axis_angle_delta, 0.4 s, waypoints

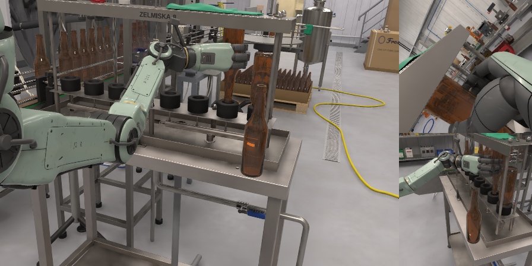R 761 600 329, 80 60 0, 60 -80 0, 61, tips 19 12 149, 27 92 150, 5 92 150, -16 92 145. Camera 158 -426 498, 41 84 -36, 91 -42 6

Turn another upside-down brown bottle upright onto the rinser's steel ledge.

position: -0.1 0.0 0.5; rotation: 0.36 -0.93 0.04 0.2; gripper: 4.6; thumb: 0.2 2.2 -0.2; index: 0.0 -1.1 -0.2; middle: 0.1 -0.7 -0.1; ring: 0.0 -0.2 0.0
